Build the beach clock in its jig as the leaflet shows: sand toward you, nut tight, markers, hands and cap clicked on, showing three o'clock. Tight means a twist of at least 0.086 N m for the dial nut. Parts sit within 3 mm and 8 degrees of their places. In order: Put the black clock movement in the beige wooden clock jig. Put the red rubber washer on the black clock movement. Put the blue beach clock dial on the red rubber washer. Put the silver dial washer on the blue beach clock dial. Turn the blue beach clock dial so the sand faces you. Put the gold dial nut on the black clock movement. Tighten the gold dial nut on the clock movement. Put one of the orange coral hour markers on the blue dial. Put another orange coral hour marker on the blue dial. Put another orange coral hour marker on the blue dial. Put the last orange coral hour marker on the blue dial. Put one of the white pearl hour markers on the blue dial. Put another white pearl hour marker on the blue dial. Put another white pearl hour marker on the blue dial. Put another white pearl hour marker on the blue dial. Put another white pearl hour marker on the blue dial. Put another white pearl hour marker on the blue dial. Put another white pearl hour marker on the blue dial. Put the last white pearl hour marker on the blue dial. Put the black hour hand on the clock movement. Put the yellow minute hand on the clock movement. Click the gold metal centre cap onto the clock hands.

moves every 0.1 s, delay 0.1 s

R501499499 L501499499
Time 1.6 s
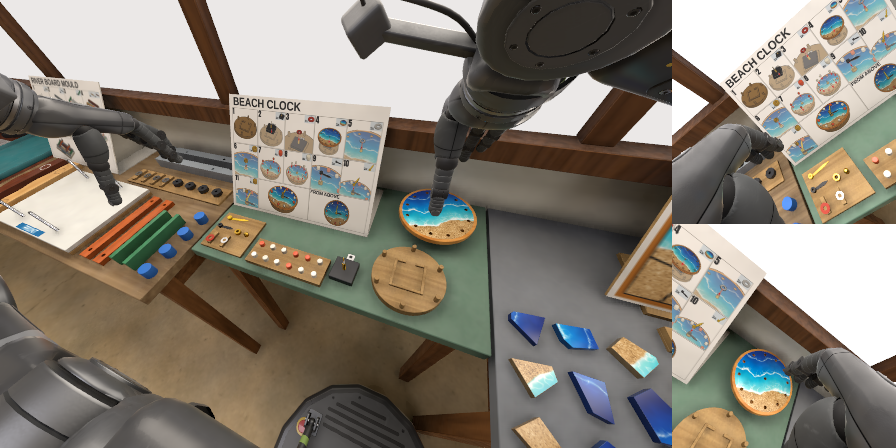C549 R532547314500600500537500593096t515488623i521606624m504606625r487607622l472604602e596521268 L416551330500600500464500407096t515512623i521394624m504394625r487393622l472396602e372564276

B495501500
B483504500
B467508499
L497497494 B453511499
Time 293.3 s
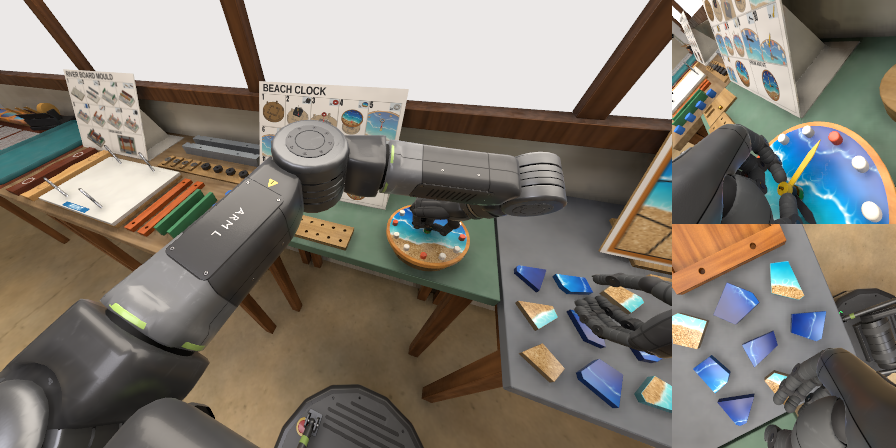C549 R596586289494561579504579439020t515530625i521565625m504565625r487565621l473567609e632551203 L545600335496600503574505433007t519469606i518440608m506456563r490457557l478459551e488543317

L499497499t500501500
L498484499t500499500i500498500m500501505r500502503l500501501
L494472501500501499500m500501507r500501504l501502505e495481501
L478472507500505499500t499498500m500501507r500500504l501501504e477470508
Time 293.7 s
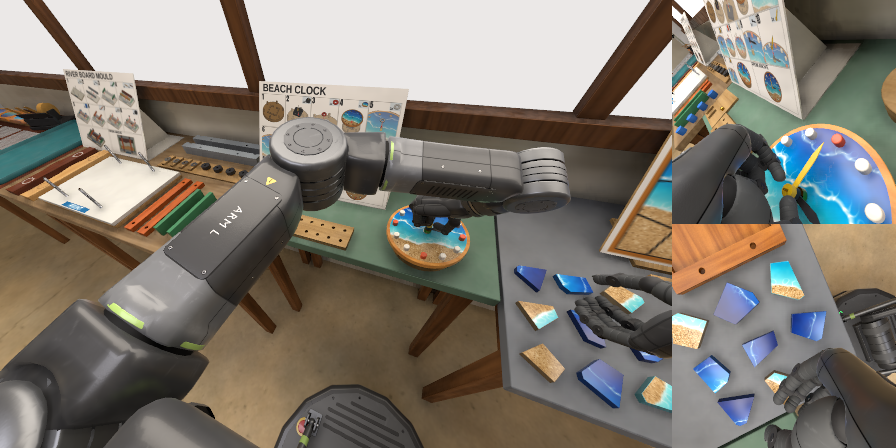C549 R596586289494561579504579439020t515530625i521565625m504565625r487565621l473567609e632551203 L544595336496600503573505432007t518470606i518438608m506457568r490459559l478460553e486539317

L461482513500510499500m500500506r500500504e458466514
L448493517499512500500r500500503l500500502e445473517
L446499518499513500500
L446504518499513500500m500500501r500500502l500500502
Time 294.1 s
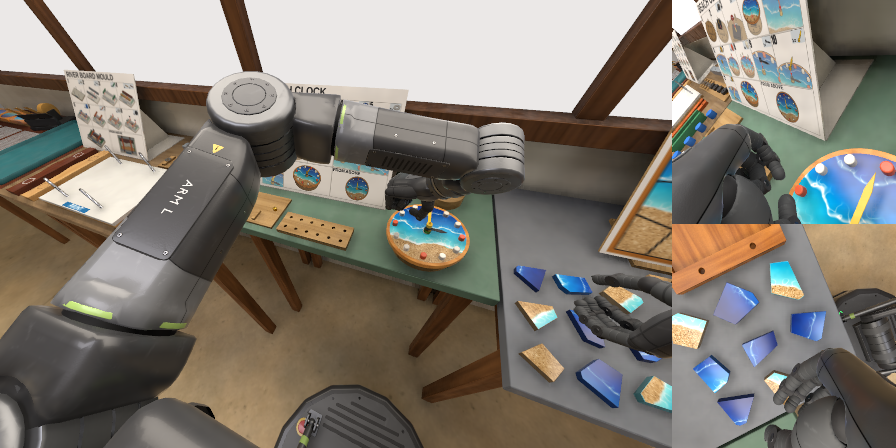C549 R596586289494561579504579439020t515530625i521565625m504565625r487565621l473567609e632551203 L527591342498600503562504422007t518469606i518437608m506457573r490458563l478460557e467529323

L447506518499513500500m500500501l500500502
L447507518499513500500e439499505
L447507518499513500500r500501501
L447507518500513500500l501500501
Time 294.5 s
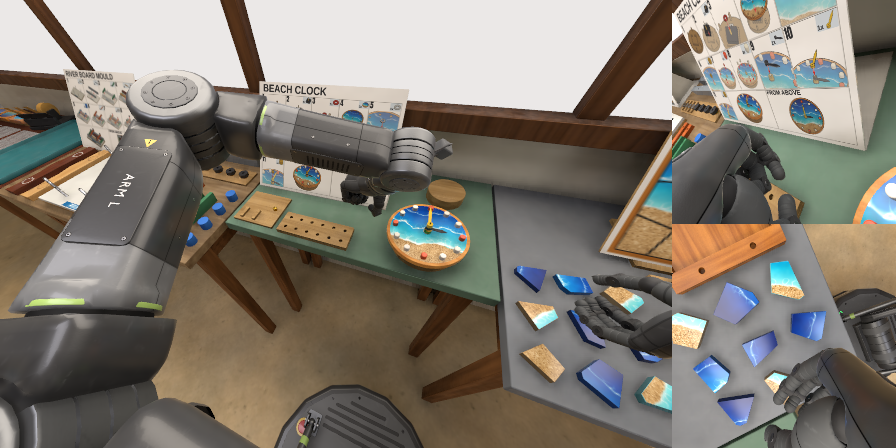C549 R596586289494561579504579439020t515530625i521565625m504565625r487565621l473567609e632551203 L506594349498600502547503412006t518469606i518437608m506457574r490459565l478460558e442529326

L447507518499513500500r500501501
L447507518499513500500e436505486
L446507518499513500500l500501501
L447507517500513500500
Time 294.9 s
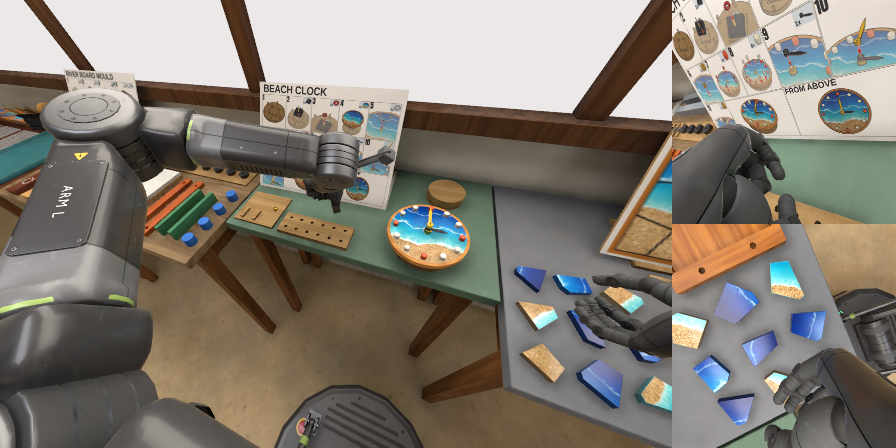C549 R596586289494561579504579439020t515530625i521565625m504565625r487565621l473567609e633551203 L486598357499600501530501405006t518468606i518437608m506457574r490460566l479461559e417532321

L447508517500512500500
L447508518500513499500
L447507518499513499500e450515467
L447507518500513500500e457513466
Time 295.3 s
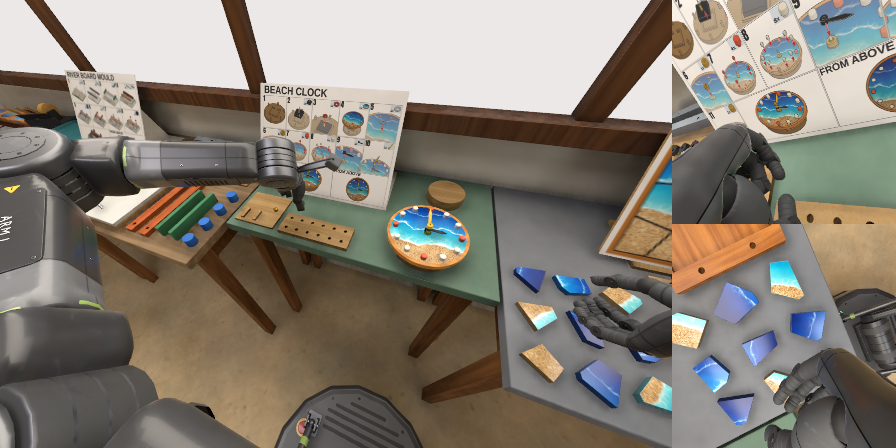C549 R596586289494561579504579439020t515530625i521565625m504565625r487565621l473567609e633551203 L465601364500600500512500401006t518468606i518437608m506457574r490460566l478461560e395538309

L450507517500512500500e464513468
L459510514500510500500
L471514509500507500500
L485510505
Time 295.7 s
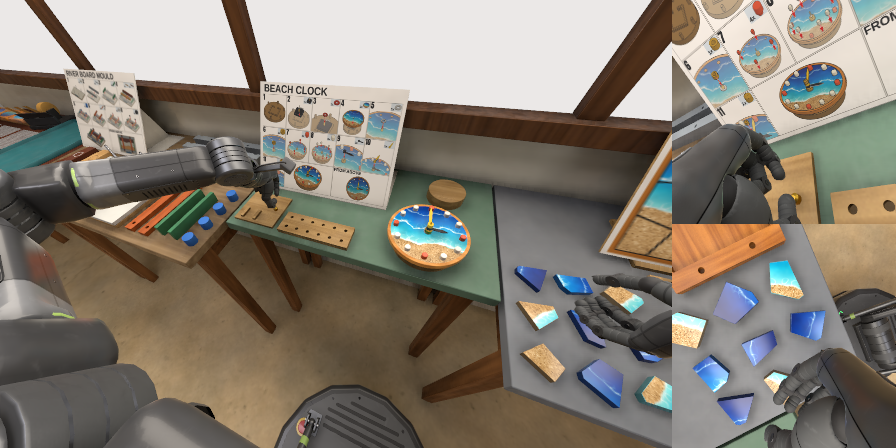C549 R596586289494561579504579439020t515530625i521565625m504565625r487565621l473567609e633551203 L448605369500600500498500400006t518468606i518437608m506457574r490460566l478461560e384543299

hold
L499499499500500500500
L500499499
hold
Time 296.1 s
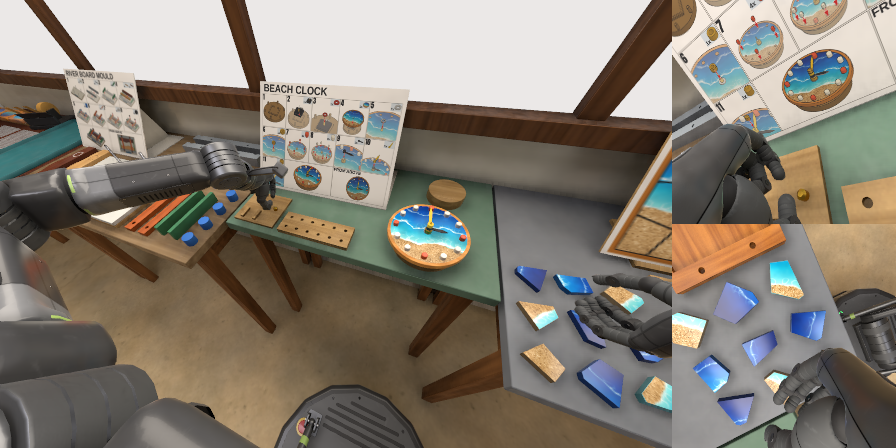C549 R596586289494561579504579439020t515530625i521565625m504565625r487565621l473567609e633551203 L446607370500600500497500400006t518468606i518437608m506457574r490460566l478461560e383543298

L501504499
L502513498
L502519498
L501519499
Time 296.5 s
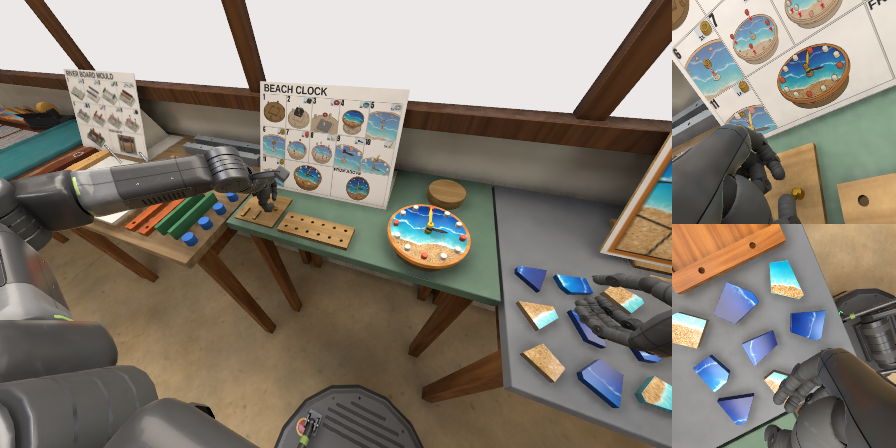C549 R596586289494561579504579439020t515530625i521565625m504565625r487565621l473567609e633551203 L447611370500600500497500400006t518468606i518437608m506457574r490460566l478461560e384544299

L500513499
hold
hold
hold
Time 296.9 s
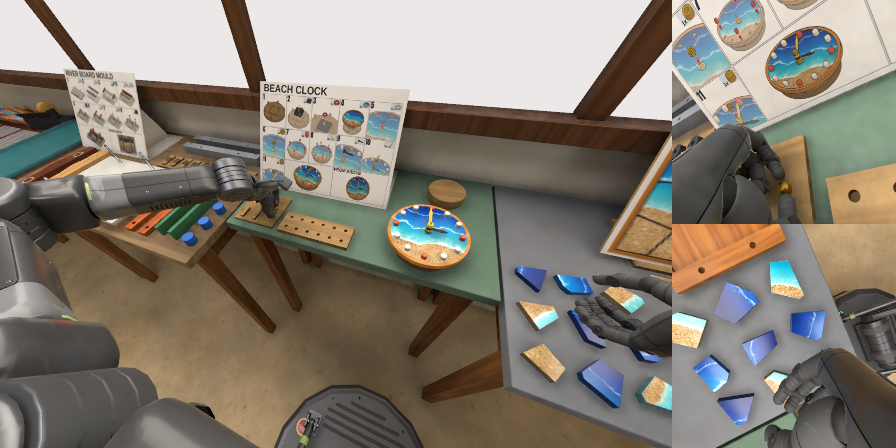C549 R596586289494561579504579439020t515530625i521565625m504565625r487565621l473567609e633551203 L447615370500600500497500400006t518468606i518437608m506457574r490460566l478461560e384545300

Lt500495500i500505500
hold
Li500505500
Lt500502500i500501500
Lt500500499i500502498m500500499r500500499l500499499
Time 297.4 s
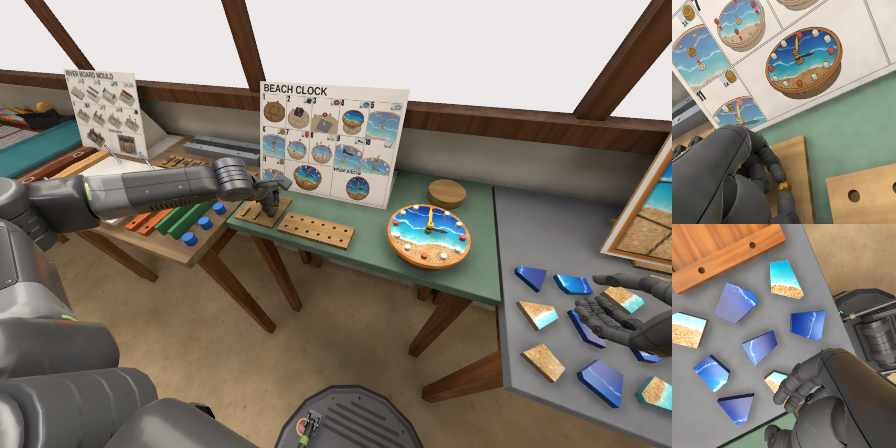C549 R596586289494561579504579439020t515530625i521565625m504565625r487565621l473567609e633551203 L447615370500600500497500400001t517465607i518441608m506457574r490460566l478461560e384545299

Li501503498m500500497r500500497l501500497
Lt501497499
Lm500500497r500500497l501500497
Lm500500497r500500497l500500497
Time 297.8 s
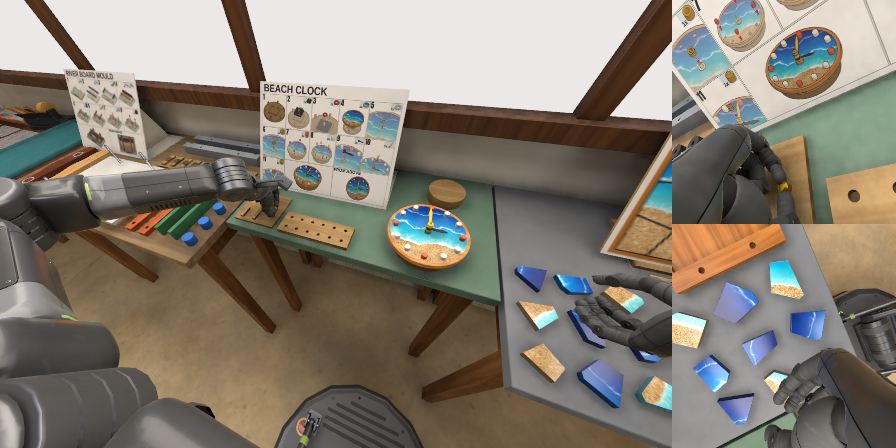C549 R596586289494561579504579439020t515530625i521565625m504565625r487565621l473567609e633551203 L447615370500600500497500400001t518466606i519442607m506457571r490460563l479461557e384545299

Lm500500497
Li500503500m500500497r500499498l500499498
Lm500499498r500499498
Li500503499m500499498
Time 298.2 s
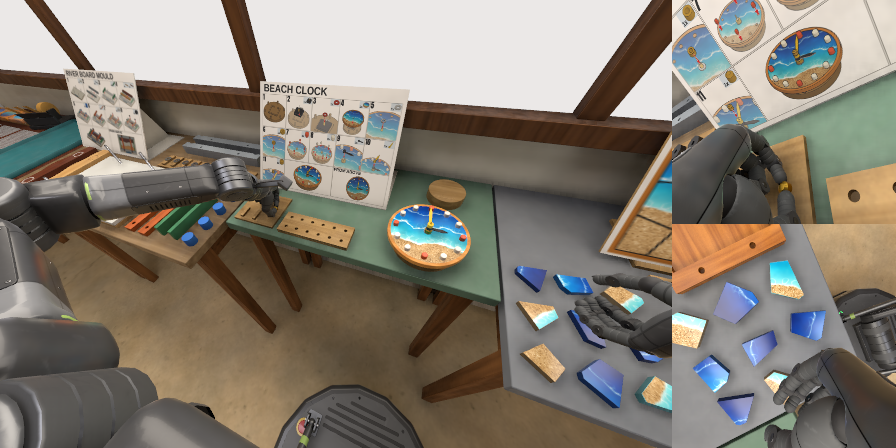C549 R596586289494561579504579439020t515530625i521565625m504565625r487565621l473567609e633551203 L447615370500600500497500400001t518466606i518442608m506457567r490459560l479460554e384545299

Lt500497499r499499499l500499499
hold
hold
hold
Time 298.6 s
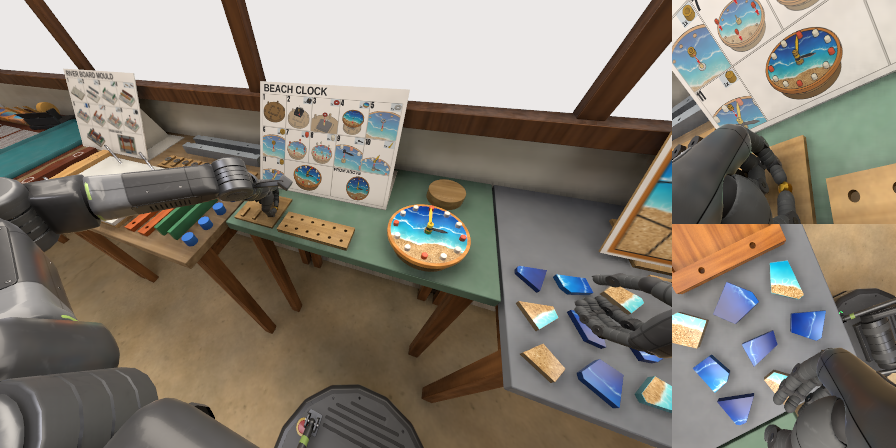C549 R596586289494561579504579439020t515530625i521565625m504565625r487565621l473567609e633551203 L447615370500600500497500400001t518466606i518442608m506456566r490458559l478459553e384545299

hold
L501499499
hold
hold
hold
